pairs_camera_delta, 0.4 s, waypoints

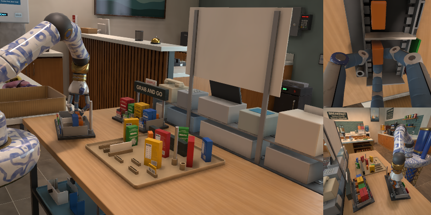R -379 26 1501, -11 98 16, -98 -13 13, 14, tips 0 -15 144, 14 8 145, -11 7 144. Base. Camera 491, 5 -97 -25

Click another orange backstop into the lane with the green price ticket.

position x=+0 y=-2 z=+0 rotation rx=-0.2 ry=-0.1 rz=+0.1 grip=-14 thumb thumb_x=+0 thumb_y=+16 thumb_z=-8 index index_x=-21 index_y=-12 index_z=-13 middle middle_x=+18 middle_y=-11 middle_z=-12
